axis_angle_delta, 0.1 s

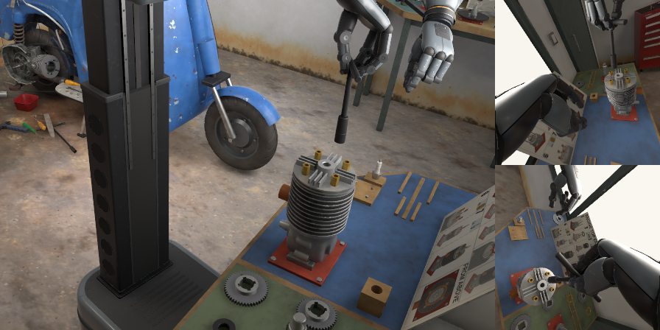R 523 7 431, 3 -25 -97, 68 71 -16, 0, tips 18 38 123, 24 52 124, 6 53 124, -13 55 119. L 551 239 344, -11 -28 -95, -68 72 -13, 8, tips 17 -30 123, 25 -63 125, 6 -44 75, -13 -40 66. Base. Camera 910 -750 755, -52 66 -55, 75 66 9

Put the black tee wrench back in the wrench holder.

right position: 4.2 -1.0 -1.8; rotation: 0.00 0.00 -1.00 4.5; thumb: 0.1 2.6 -1.1; index: -0.1 -1.2 -0.5; middle: 0.0 -1.1 -0.6; ring: 0.0 -0.3 -0.1
left position: 0.1 0.0 -0.1; rotation: 0.03 0.99 -0.14 0.1; gripper: 0.8; thumb: 0.0 0.0 0.0; index: 0.0 -0.1 0.0; middle: 0.0 0.0 0.0; ring: 0.0 0.0 0.0
base: 0.0 0.0 0.0
